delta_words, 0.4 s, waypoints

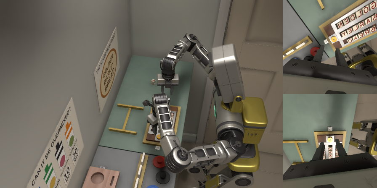R 121 1258 1244, 0 100 0, 100 0 -1, 36. L 66 1257 989, -1 100 0, 82 0 57, 37. Base. Camera 1382, -1 71 70, 100 2 0

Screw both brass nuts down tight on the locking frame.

R right 6 up 30 away 27 L left 5 up 29 near 27 tipaway 0 B500500500
